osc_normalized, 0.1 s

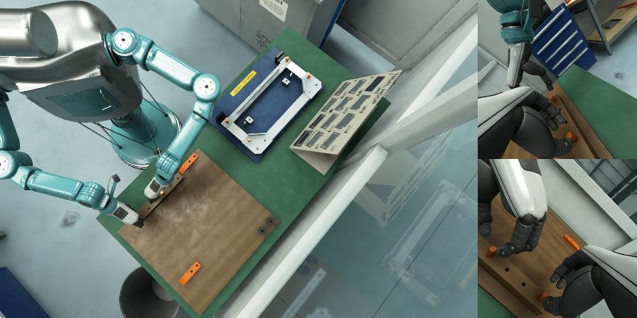R 599 91 87, 0 0 -100, 82 57 0, 24, tips 15 27 124, 21 67 125, 4 66 126. L 526 192 87, 0 0 -100, -57 82 0, 25, tips 15 -27 124, 21 -67 125, 4 -67 125. Base. Camera 726 463 1201, -22 6 -97, 23 97 0

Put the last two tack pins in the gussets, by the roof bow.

[-0.002, -0.007, -0.026, 0.000, 0.000, 0.000, 0.49, 0.000, 0.000, 0.000, 0.000, 0.000, 0.000, 0.000, 0.000, 0.000, -0.001, -0.004, -0.025, 0.014, -0.003, 0.000, 0.49, 0.000, 0.000, 0.000, 0.000, 0.000, 0.000, 0.000, 0.000, 0.000, 0.000, 0.000, 0.000]
